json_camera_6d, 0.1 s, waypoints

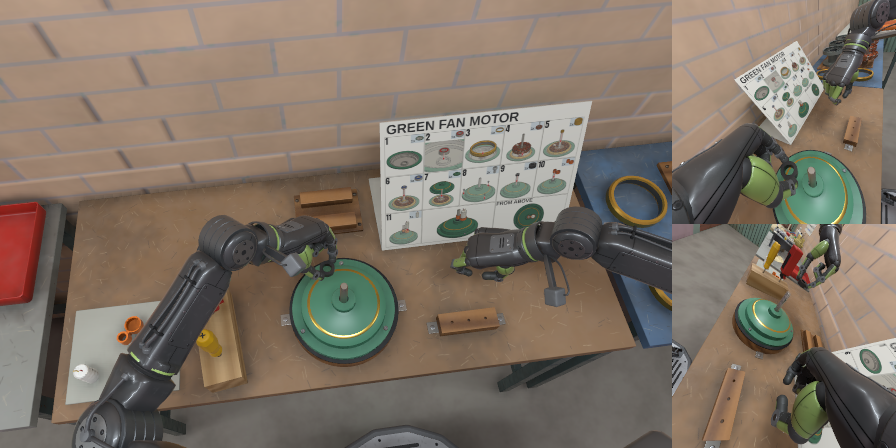R 266 97 943, 1 47 88, -97 -20 11, 7, tips 18 31 106, 18 63 108, 7 43 74, -9 40 66, -21 39 60. L -18 72 877, 34 61 71, -55 74 -38, 12, tips 15 -27 124, 15 -64 125, 7 -45 63, -10 -42 56, -22 -42 50. Base. Camera 1799, 0 -46 -89
{"right": {"position": [0.266, 0.097, 0.943], "rotation": [-0.228, 0.862, -0.453, -0.974, -0.199, 0.111], "gripper": 0.007, "thumb": [0.018, 0.031, 0.106], "index": [0.018, 0.063, 0.108], "middle": [0.007, 0.043, 0.074], "ring": [-0.009, 0.040, 0.066], "little": [-0.021, 0.039, 0.060]}, "left": {"position": [-0.018, 0.072, 0.877], "rotation": [0.761, 0.267, -0.591, -0.553, 0.744, -0.376], "gripper": 0.012, "thumb": [0.015, -0.027, 0.124], "index": [0.015, -0.064, 0.125], "middle": [0.007, -0.045, 0.063], "ring": [-0.010, -0.042, 0.056], "little": [-0.022, -0.042, 0.050]}, "base": [0.000, 0.000, 0.000]}

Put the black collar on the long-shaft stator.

{"right": {"position": [0.265, 0.097, 0.943], "rotation": [-0.219, 0.865, -0.452, -0.976, -0.191, 0.106], "gripper": 0.008, "thumb": [0.018, 0.031, 0.106], "index": [0.018, 0.064, 0.108], "middle": [0.007, 0.044, 0.072], "ring": [-0.010, 0.040, 0.065], "little": [-0.022, 0.039, 0.059]}, "left": {"position": [-0.018, 0.075, 0.885], "rotation": [0.762, 0.268, -0.589, -0.552, 0.746, -0.373], "gripper": 0.000, "thumb": [0.017, -0.038, 0.121], "index": [0.016, -0.053, 0.122], "middle": [0.007, -0.045, 0.063], "ring": [-0.011, -0.043, 0.056], "little": [-0.021, -0.041, 0.051]}, "base": [0.000, 0.000, 0.000]}
